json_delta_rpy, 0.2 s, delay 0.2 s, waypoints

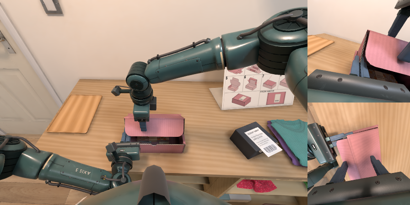R 454 35 167, 10 -1 -99, 99 -3 10, 68. L 449 107 100, 100 2 -10, 2 -100 4, 2. Base. Head 0 45. Camera 111 0 596, 71 0 -70, 0 -100 0

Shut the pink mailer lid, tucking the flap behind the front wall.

{"right": {"position": {"x": 12.0, "y": -0.5, "z": -3.5}, "rotation": {"roll": 0.0, "pitch": -20.9, "yaw": 0.1}, "grip": 0.40}, "left": {"position": {"x": -1.1, "y": -0.1, "z": -0.6}, "rotation": {"roll": -0.2, "pitch": 0.9, "yaw": 0.0}, "grip": 0.00}, "base": {"forward": -0.1, "left": 0.3, "turn_left": 0.0}}
